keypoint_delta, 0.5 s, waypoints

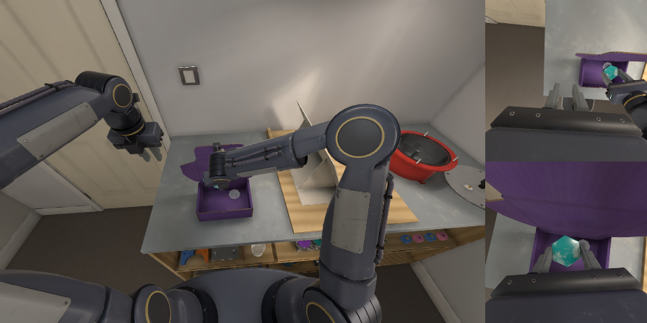R -86 563 408, -14 89 44, 95 0 31, 54. L -267 389 370, -1 99 17, 100 0 8, 24. Base. Head -4 48. Camera 717, 0 74 67, 100 0 0

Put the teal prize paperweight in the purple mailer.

R467541513502499499489500498 L499500500501501500501501500 B500500500
